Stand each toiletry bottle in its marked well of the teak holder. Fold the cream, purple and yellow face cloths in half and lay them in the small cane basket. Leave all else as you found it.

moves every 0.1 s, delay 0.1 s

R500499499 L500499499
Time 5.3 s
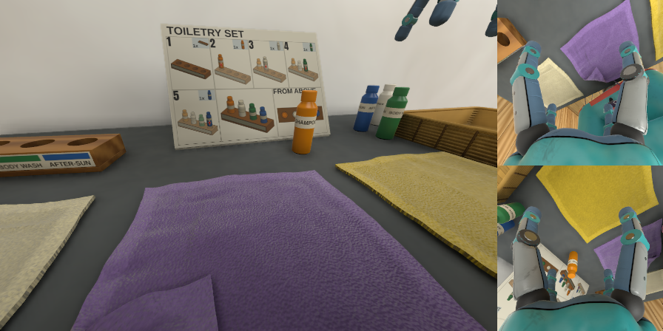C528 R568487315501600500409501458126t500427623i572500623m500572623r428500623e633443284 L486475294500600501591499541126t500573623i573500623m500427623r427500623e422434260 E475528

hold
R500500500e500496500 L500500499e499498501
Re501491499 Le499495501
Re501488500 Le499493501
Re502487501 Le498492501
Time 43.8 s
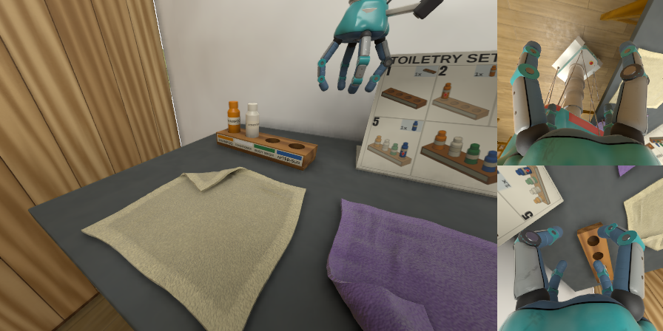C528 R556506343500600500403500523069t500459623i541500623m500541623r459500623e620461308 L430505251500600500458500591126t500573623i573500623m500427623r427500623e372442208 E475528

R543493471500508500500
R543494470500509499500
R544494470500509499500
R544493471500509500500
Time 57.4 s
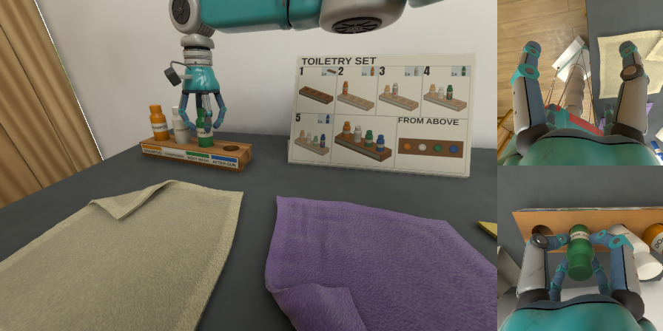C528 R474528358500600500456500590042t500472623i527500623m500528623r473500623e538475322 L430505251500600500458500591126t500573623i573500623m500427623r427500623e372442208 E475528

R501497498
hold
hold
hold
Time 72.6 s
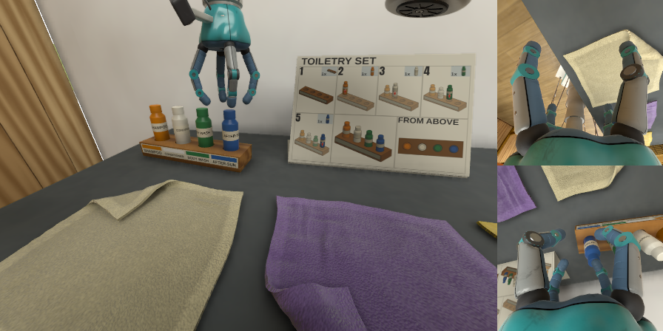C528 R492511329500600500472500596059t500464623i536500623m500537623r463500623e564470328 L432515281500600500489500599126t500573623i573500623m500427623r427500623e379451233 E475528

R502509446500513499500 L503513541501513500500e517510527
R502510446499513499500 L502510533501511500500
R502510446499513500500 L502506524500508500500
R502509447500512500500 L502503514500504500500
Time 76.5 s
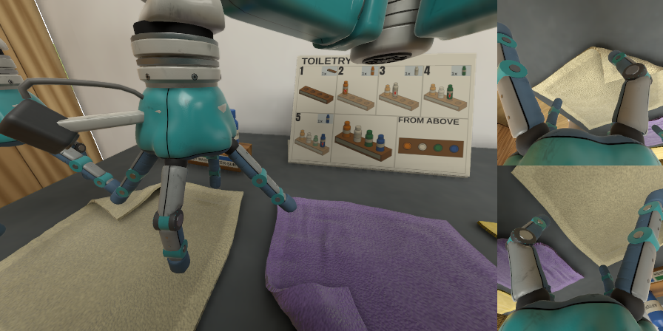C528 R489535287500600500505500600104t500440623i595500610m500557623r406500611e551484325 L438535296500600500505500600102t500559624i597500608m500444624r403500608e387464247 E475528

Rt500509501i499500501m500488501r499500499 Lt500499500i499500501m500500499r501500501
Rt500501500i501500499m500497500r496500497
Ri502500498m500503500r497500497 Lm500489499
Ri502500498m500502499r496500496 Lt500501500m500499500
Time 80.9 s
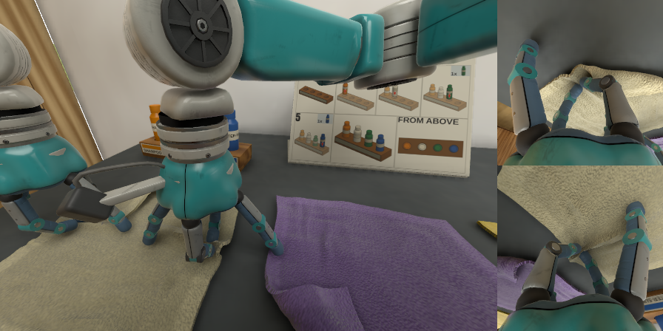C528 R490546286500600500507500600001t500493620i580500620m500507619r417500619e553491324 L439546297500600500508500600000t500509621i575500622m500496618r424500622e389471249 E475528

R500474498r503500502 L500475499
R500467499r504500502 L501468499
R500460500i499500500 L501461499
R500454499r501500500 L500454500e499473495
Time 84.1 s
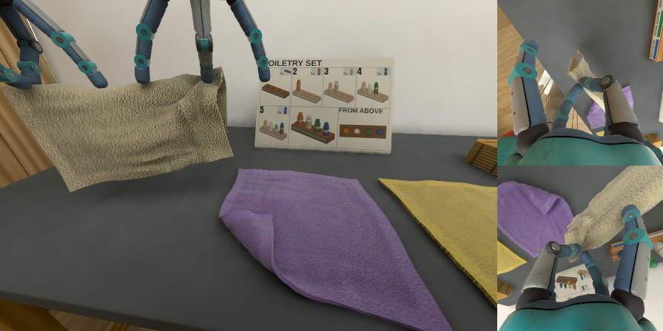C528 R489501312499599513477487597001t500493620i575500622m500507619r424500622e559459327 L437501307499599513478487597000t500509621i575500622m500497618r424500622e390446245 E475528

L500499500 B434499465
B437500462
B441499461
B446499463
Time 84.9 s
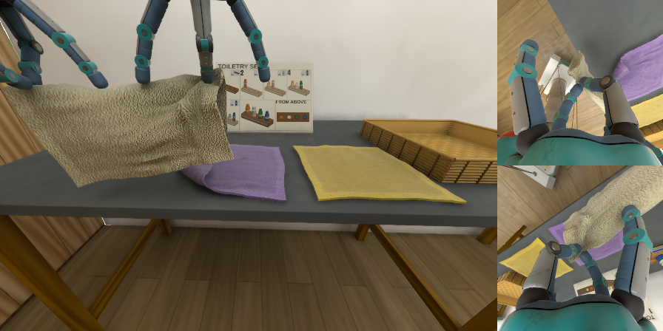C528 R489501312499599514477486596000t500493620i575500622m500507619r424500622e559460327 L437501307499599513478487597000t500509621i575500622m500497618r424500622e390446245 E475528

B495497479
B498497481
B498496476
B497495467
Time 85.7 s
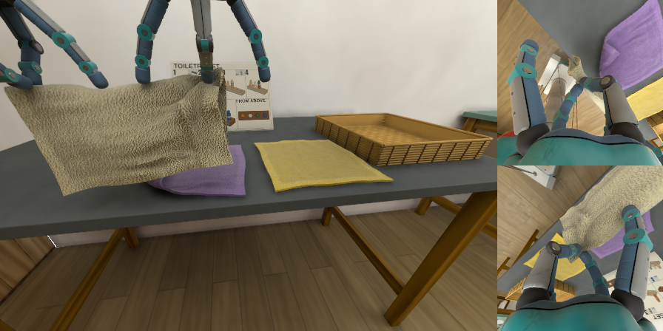C528 R489501312499599513477487596000t500493620i575500622m500507619r424500622e559460327 L437501307499599513478487597000t500509621i575500622m500497618r424500622e390446245 E475528

R501499500 B494487429
B494484425
B494481420
R501499501 L501499501 B493478423
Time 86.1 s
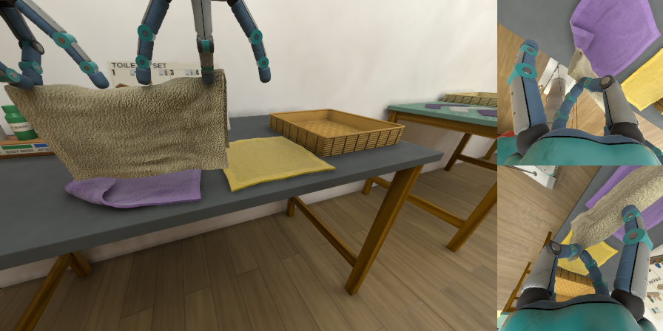C528 R489501312499599513477487596000t500493620i575500622m500507619r424500622e559460327 L438501307499599513478487597000t500508621i575500622m500497618r424500622e390446245 E475528

B493475425
Lt500478481m500527472 B494472425
B495470429
Lt500502504i521500487m500495507r480500487 B496467437
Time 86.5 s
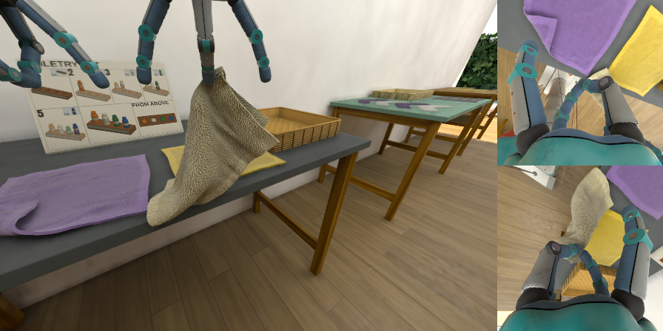C528 R489501312499599513477487596000t500493620i575500622m500507619r424500622e556460328 L438501307499599513478487597000t500506620i575500622m500499617r424500622e390446243 E475528

B497465442
Lt500499502m500496505r483500488 B499463449
Lt500495500m500500502 B501461456
Lt500486492i501500499m500518488r499500499 B500499506
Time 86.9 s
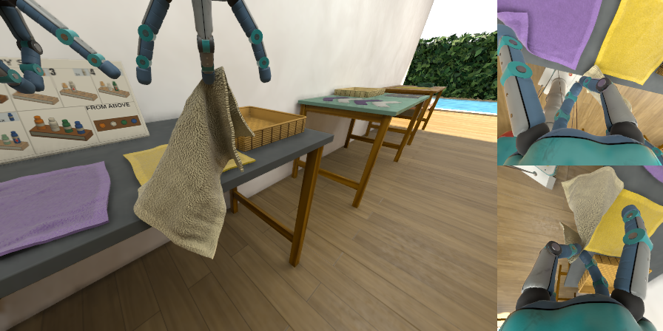C528 R489501312499599514477487596000t500493620i575500622m500507619r424500622e559460327 L438501307499599513478487597000t500507624i595500609m500495623r405500610e391446246 E475528

Lt500476481i497500502m500533470r503500503
Lt500469472i494500505m500540455r505500504
Lt500472473m500538456r505500504
Lt500473474i495500504m500537457r505500504
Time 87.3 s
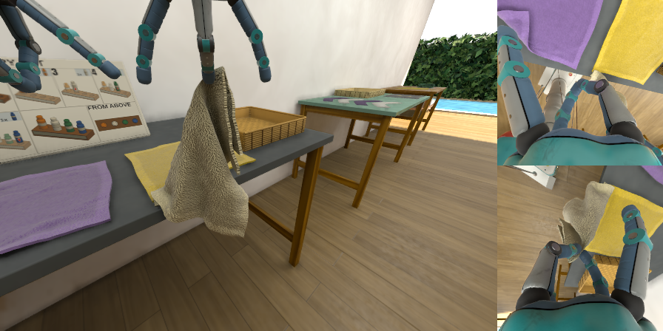C528 R489501312499599513477487597000t500493620i575500622m500507619r424500622e559459326 L438501307499599513478487597000t500503622i591500613m500497622r409500613e391446245 E475528

Lt500474474i495500504m500536457r505500504
Lt500475475i494500504m500536457r506500504
Lt500476475m500535457r506500504
Lt500477476m500534458r504500502
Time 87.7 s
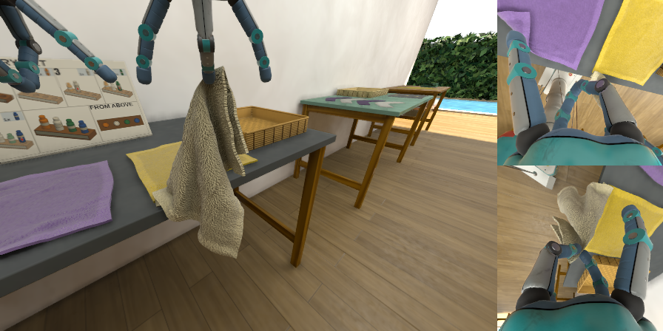C528 R489501312499599513477487596000t500493620i575500622m500507619r424500622e559459327 L438501307499599513478487597000t500503620i585500617m500497622r415500617e391446245 E475528

Lt500478476i496500502r504500502
Lt500478477i496500502m500532460r504500502
Lt500479477i496500502m500531461r505500503
Lt500480478i496500502m500530462r505500502
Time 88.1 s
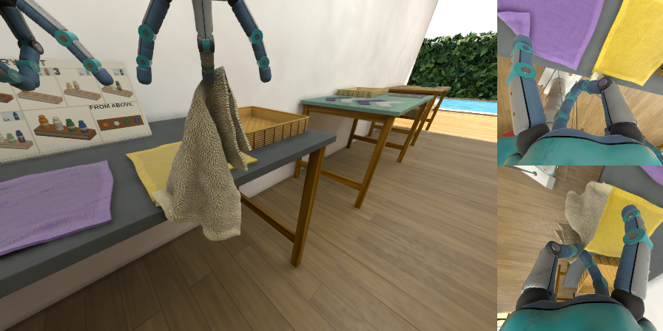C528 R489501312499599513477487597000t500493620i575500622m500507619r424500622e559459327 L438501307499599513478487597000t500503618i581500619m500497619r419500620e391446245 E475528

Lt500481479i496500502m500530464r504500502
Lt500481480i496500502m500529466
Lr502500501
Lt500484486i495500502m500524476r505500502
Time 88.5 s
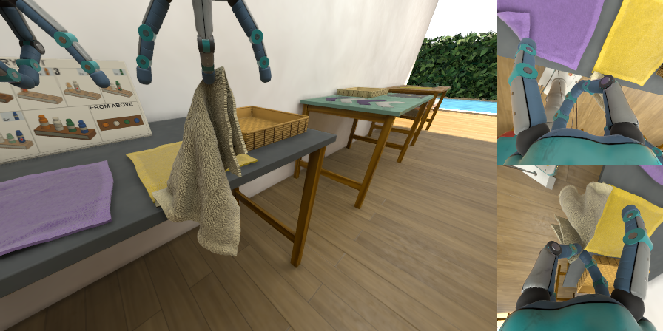C528 R489501312499599513477487597000t500493620i575500622m500507619r424500622e559460327 L438501307499599513478487597000t500504617i577500621m500498618r423500621e391446245 E475528

Lt500489492i494500503m500518485r506500503
Lt500495497i494500503m500511493r506500502
Lt500499500i494500502m500502500r506500502
Lt500504502i499500500m500495504r502500501
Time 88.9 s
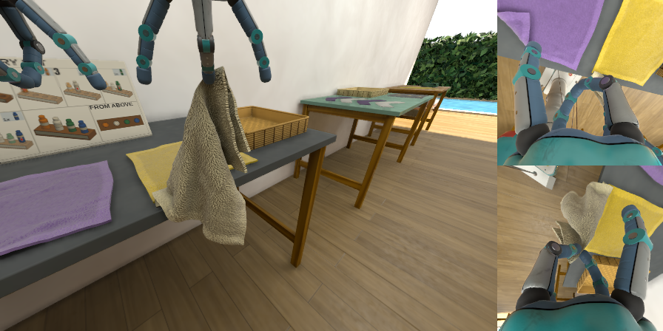C528 R489501312499599513477487597000t500493620i575500622m500507619r424500622e559460327 L438501307499599513478487597000t500506618i571500624m500497618r430500624e391446245 E475528

Lt500508503i510500495m500489506r489500495
Li527500484r473500484
Lt500505502m500495503
Lt500503502
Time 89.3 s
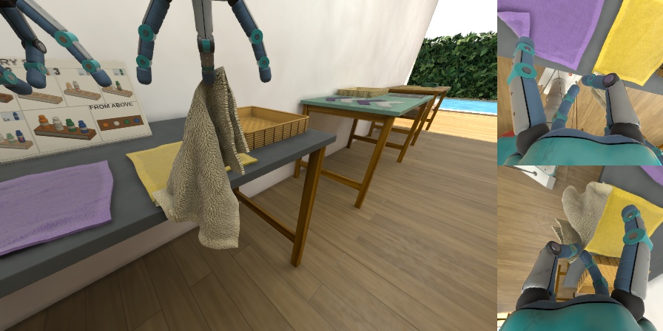C528 R489501312499599513477487597000t500493620i575500622m500507619r424500622e559460327 L438501307499599513478487597012t500514621i590500614m500488624r411500614e391446245 E475528

Lm500502500
Lt500500501m500504500
Lt500501499m500503498
Lt500487492i498500502m500521485r502500502
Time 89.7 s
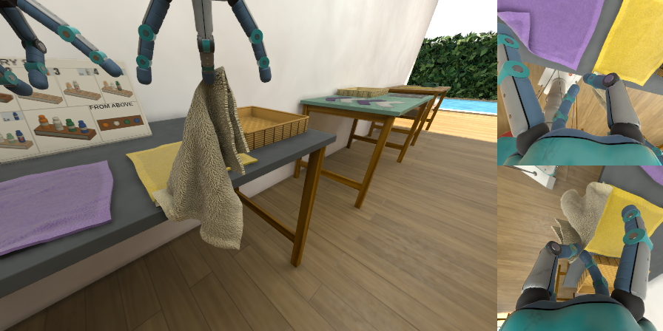C528 R489501312499599513477487597000t500493620i575500622m500507619r424500622e559460327 L438501307499599513478487597011t500515623i596500609m500491624r404500609e391446245 E475528

Lt500476482i495500504m500534468r504500504
Lt500473478m500534462r505500504
Lt500481485i495500504m500524476r505500504
Lt500487491i495500504m500516486r505500504
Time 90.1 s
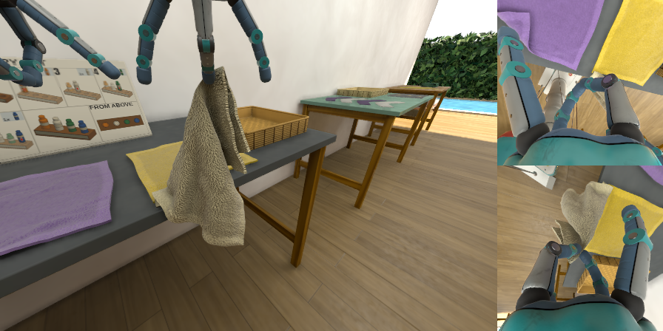C528 R489501312499599513477487597000t500493620i575500622m500507619r424500622e559460327 L438501307499599513478487597000t500508618i591500613m500502615r409500613e391446245 E475528

Lt500493496i495500504m500508494r505500504
Lt500500499i494500504m500500499r506500504
Lt500506502i494500504m500491505r506500504
Lt500506502i496500502m500490505
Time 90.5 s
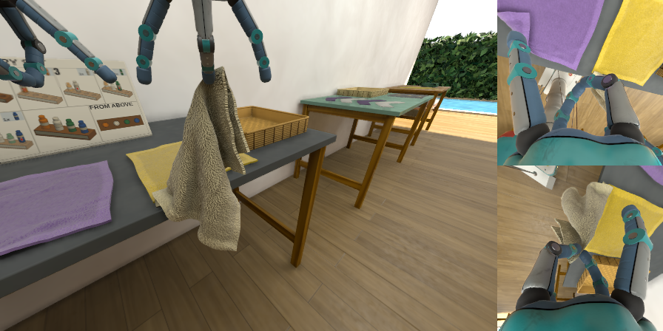C528 R489501312499599513477487597000t500493620i575500622m500507619r424500622e559460327 L438501307499599513478487597000t500511619i585500618m500500617r415500617e391446245 E475528

Lt500503502i499500500m500494504
Lt500488493i501500499m500515489r499500499
Lt500476483i499500500m500530471r499500499
Lt500475480i496500502m500531466r501500500
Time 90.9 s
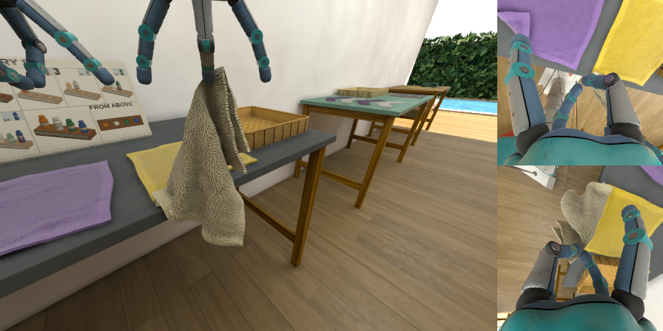C528 R489501312499599513477487597000t500493620i575500622m500507619r424500622e559460327 L438501307499599513478487597000t500509618i583500618m500501616r416500618e391446245 E475528

Lt500482486i494500503m500523477r505500503
Lt500488491i494500503m500516486r506500503
Lt500494496i494500503m500508494r506500503
R500496499 L498499500t500497498m500504497r504500502
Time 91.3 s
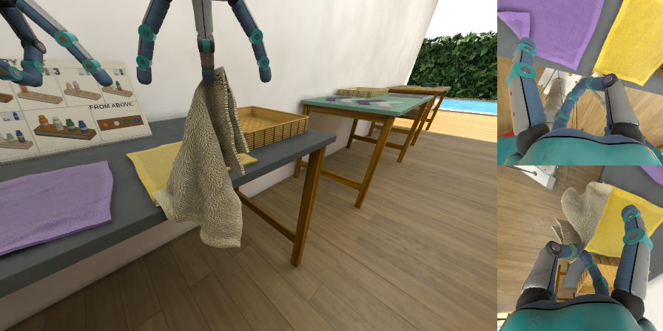C528 R489501312499599513477487597000t500493620i575500622m500507619r424500622e559460327 L438501307499599513478487597000t500509618i577500621m500501615r421500621e391446245 E475528

R499486499e501486498 L489501505499501500500t500502499i504500498m500495501r497500498
R497474500e499474495 L478503511497502500500t500513503i512500494m500479506r487500492
R496464500e498470493 L467506516495503500500t500519504i519500488m500470508r486500491
R494458501e496465490 L459508521495503500500t500516504r486500491
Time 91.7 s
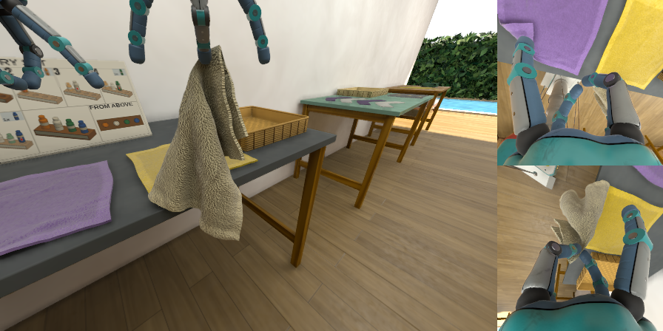C528 R488494313499599514478487597000t500493620i575500622m500507619r424500622e559454326 L431503311499600510480490597011t500516620i583500618m500492618r416500617e390448245 E475528

R489457503499500500500e491469489 L456508523495503499500t500508502i509500493m500485503r491500493
R482462506498501500500e484474488 L458508521495503500500t500501501i506500495m500495501r494500495
R471476510496502500500e474483488 L468506516496503500500i503500497
R463487515494503501500e465493489 L479503511497502500500i502500498m500501500
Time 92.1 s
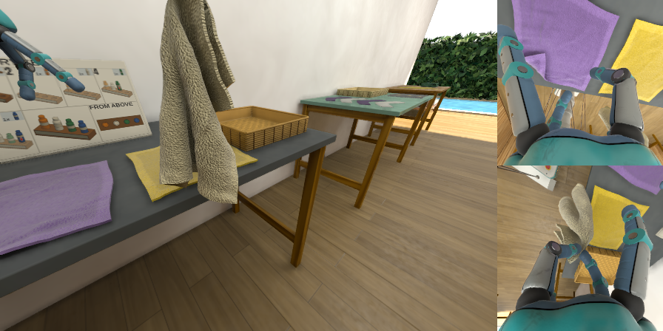C528 R480477316500599510480490597000t500493620i575500622m500507619r424500622e551439319 L411507321500600501485499599042t500527623i595500610m500472623r404500609e393454250 E475528

R460494516493503500500e460502488 L489501505t500499500i501500499m500502500
R462496515494504500500 Lt500499500
R469497512496503500500 Lt500499500i501500499
R479497508497502500500 Lt500499500m500501500
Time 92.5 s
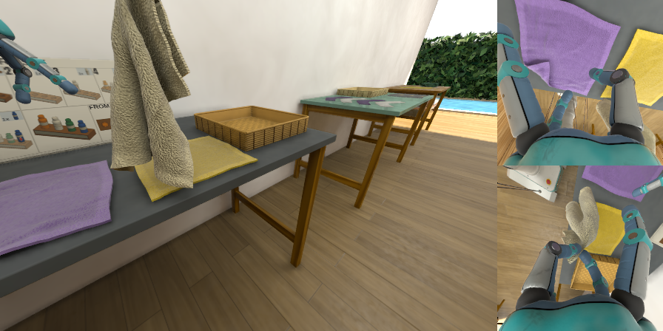C528 R465475322500600502484498599000t500493620i575500622m500507619r424500622e538439315 L409508322500600499485501599039t500526623i596500609m500474623r404500608e394455251 E475528

R490498504
R497498501 Lt500499500m500501500
hold
hold
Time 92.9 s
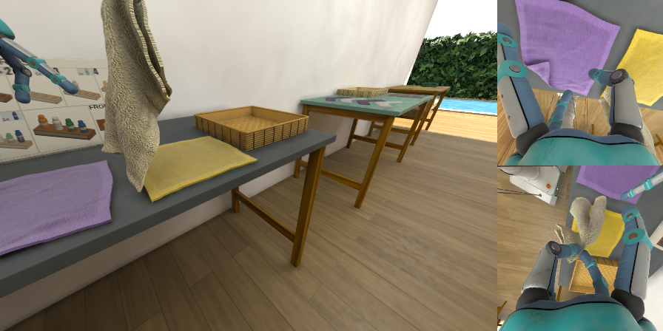C528 R461475323500600500485500599000t500493620i575500622m500507619r424500622e530440312 L409508322500600500485500599037t500525623i596500608m500475623r404500608e394455251 E475528

hold
B500500502
B502500506
B505500514
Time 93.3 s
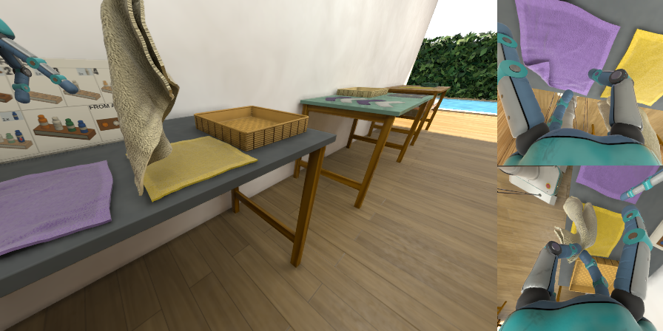C528 R461475323500600500485500599000t500493620i575500622m500507619r424500622e530440312 L409508322500600500485500599037t500525623i596500608m500475623r404500608e394455251 E475528

B508500524
L499499498 B511501533
B513502539
R499499499 B516504543
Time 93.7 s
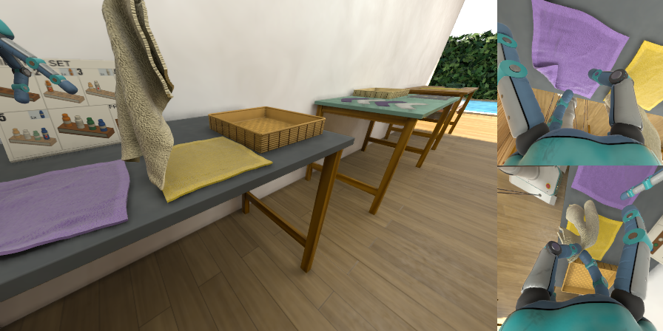C528 R461475323500600500485500599000t500493620i575500622m500507619r424500622e530440312 L408508322500600500485500599037t500525623i596500608m500475623r404500608e393455251 E475528

B519506546
B522508548
R499499500 L499499500 B523510547
B525512545
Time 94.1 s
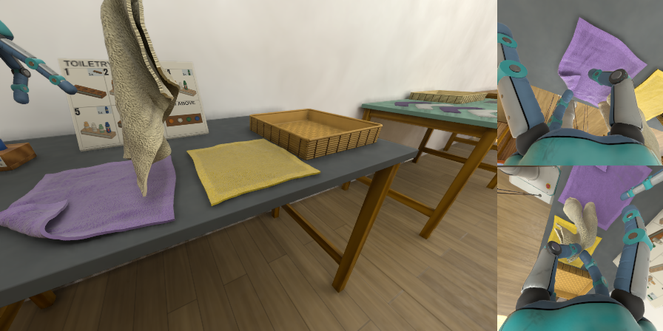C528 R461475323500600500485500599000t500493620i575500622m500507619r424500622e530440312 L408508322500600500485500599037t500525623i596500608m500475623r404500608e394455251 E475528

B527515548
L499499500 B528517552
B528519556
B530522557
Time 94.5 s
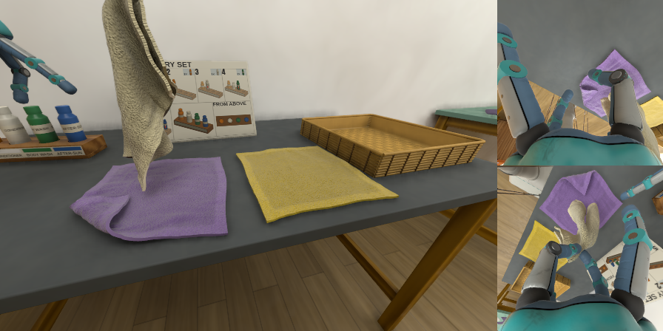C528 R461475323500600500485500599000t500493620i575500622m500507619r424500622e530440312 L408508322500600500485500599037t500525623i596500608m500475623r404500608e393455251 E475528

B531525557
B532527559
R499499499 L499499499 B533530559
B535533556
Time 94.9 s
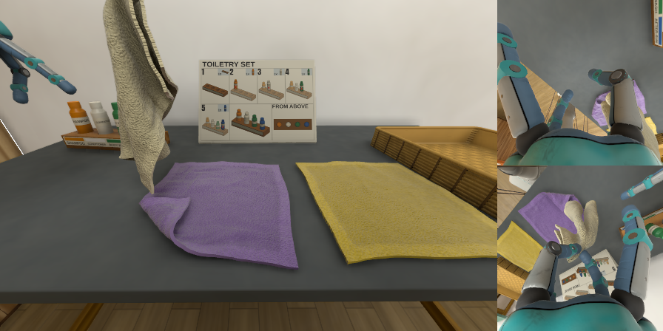C528 R461475323500600500485500599000t500493620i575500622m500506619r424500622e530440312 L408507322500600500485500599037t500525623i596500608m500475623r404500608e393455251 E475528

B535535555
B534537554
Rm500468469 B532539549
B530541543
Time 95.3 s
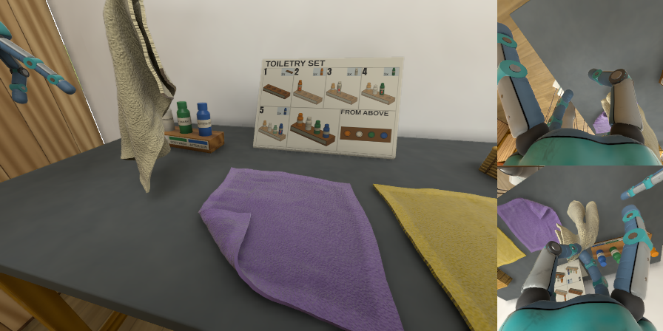C528 R460475323500600500485500599000t500493620i575500622m500506619r424500622e530440312 L408508322500600500485500599037t500525623i596500608m500475623r404500608e393455251 E475528

B528544539
B526545534
L500499500 B523547528
B520549521
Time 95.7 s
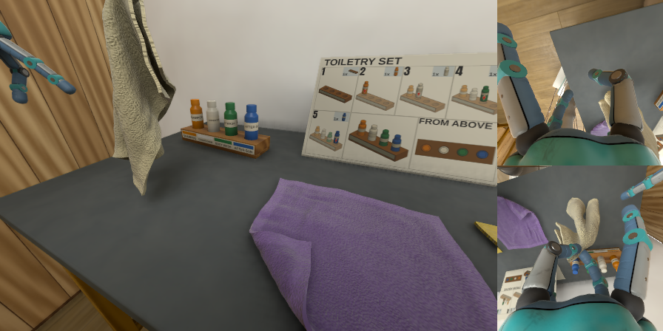C528 R460475323500600500485500599000t500493620i575500622m500506619r424500622e532440310 L408508322500600500485500599037t500525623i596500608m500475623r404500608e395455252 E475528

B517551514
B513552508
L501498499 B510553500
B506555492
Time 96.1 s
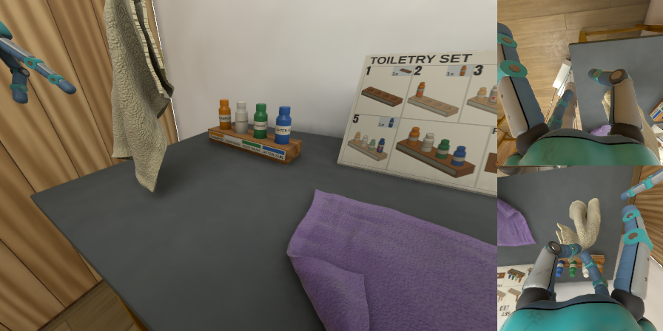C528 R460475323500600500485500599000t500494620i575500622m500506619r424500622e530440311 L408508322500600500485500599037t500525623i596500608m500475623r404500608e394455251 E475528

R502498499 L502498499 B503555485
hold
hold
hold
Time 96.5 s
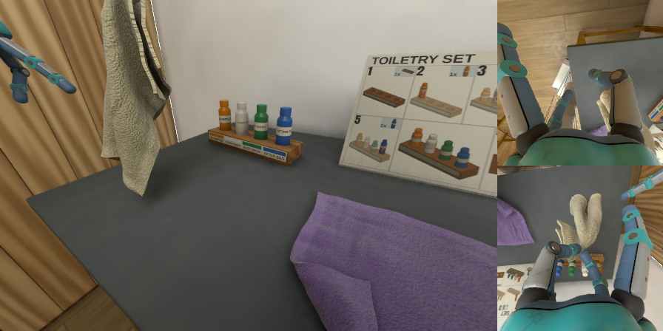C528 R461475323500600500485500599000t500494620i575500622m500506619r424500622e530440312 L408508322500600500485500599037t500525623i596500608m500475623r404500608e394455251 E475528

hold
hold
hold
hold
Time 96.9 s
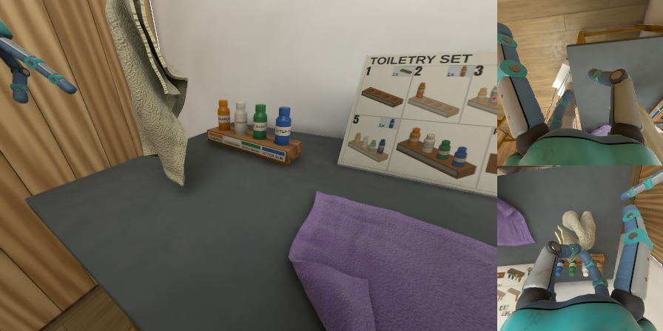C528 R461475323500600500485500599000t500494620i575500622m500506619r424500622e530440312 L408508322500600500485500599037t500525623i596500608m500475623r404500608e394455251 E475528

hold
hold
B500500500
hold
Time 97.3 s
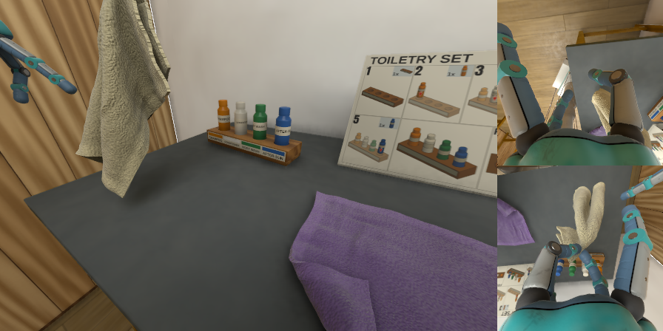C528 R461475323500600500485500599000t500494620i575500622m500506619r424500622e530440312 L409508322500600500485500599037t500525623i596500608m500475623r404500608e394455251 E475528

R499498497 L498498498
R497499499500499500500 L497499497500499500500
hold
R502498499500500500500 L502498499500500500500
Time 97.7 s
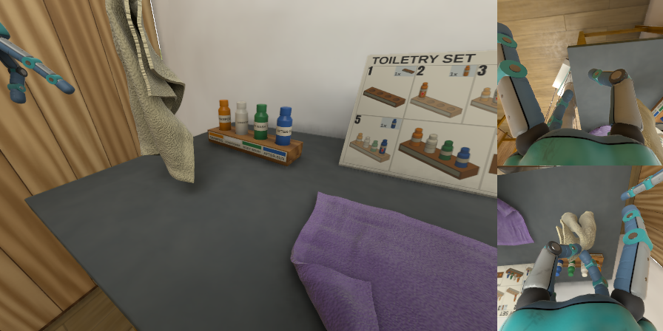C528 R460475323500600500484500599000t500494620i575500622m500506619r424500622e530440311 L408507321500600500484500599037t500525623i596500608m500475623r404500608e393455250 E475528

L502499501500501500500
hold
R501499499
R502498498 L501498499
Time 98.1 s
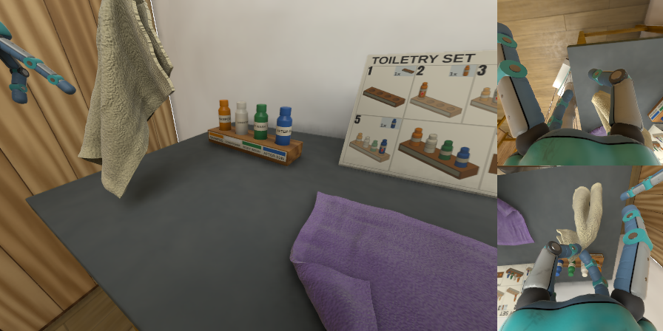C528 R460475323500600500485500599000t500494620i575500622m500506619r424500622e530440311 L408508322500600500485500599037t500525623i596500608m500475623r404500608e393455251 E475528

R502498499 L502498500
R501498500500501500500
hold
hold
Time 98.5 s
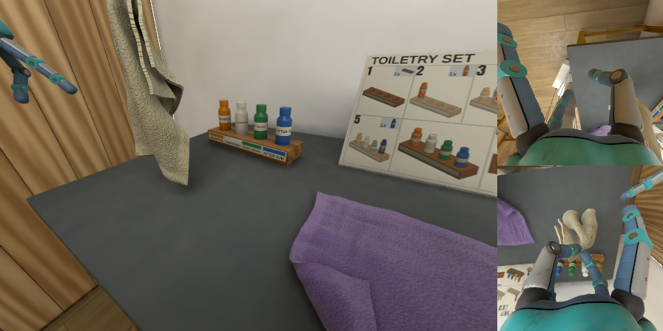C528 R461475323500600500486500599000t500494620i575500622m500506619r424500622e530440312 L408508322500600500485500599037t500525623i596500608m500475623r404500608e394455251 E475528

hold
hold
hold
hold
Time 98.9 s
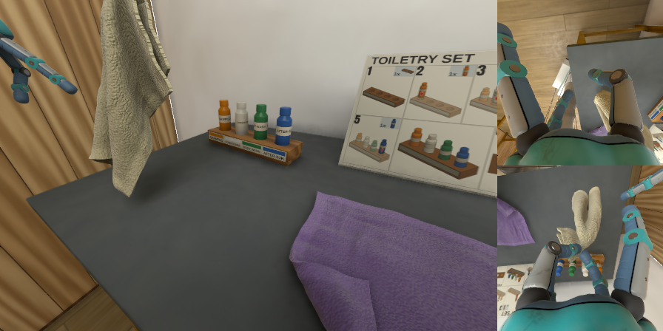C528 R461475323500600500485500599000t500494620i575500622m500506619r424500622e530440312 L408508322500600500485500599037t500525623i596500608m500475623r404500608e394455251 E475528

hold
hold
hold
hold
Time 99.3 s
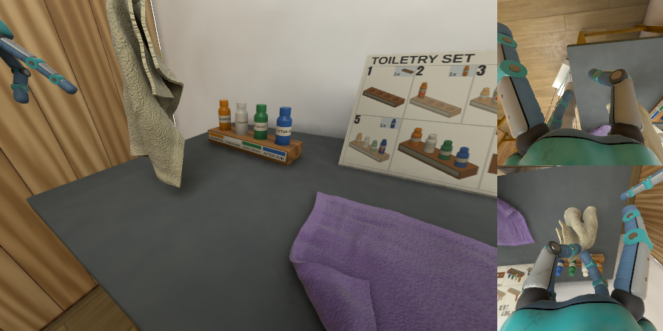C528 R461475323500600500485500599000t500494620i575500622m500506619r424500622e530440312 L408508322500600500485500599037t500525623i596500608m500475623r404500608e394455251 E475528

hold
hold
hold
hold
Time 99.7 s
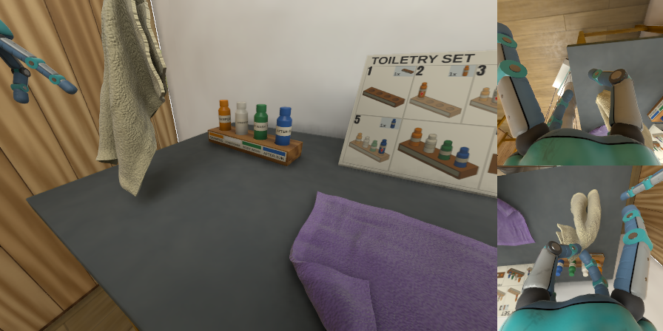C528 R461475323500600500485500599000t500494620i575500622m500506619r424500622e530440312 L408508322500600500485500599037t500525623i596500608m500475623r404500608e394455251 E475528

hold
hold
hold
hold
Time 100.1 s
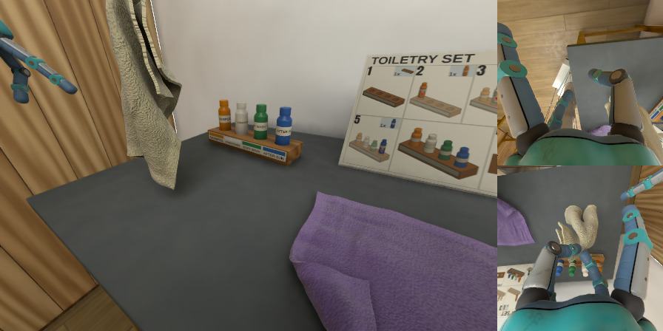C528 R461475323500600500485500599000t500494620i575500622m500506619r424500622e530440312 L408508322500600500485500599037t500525623i596500608m500475623r404500608e394455251 E475528

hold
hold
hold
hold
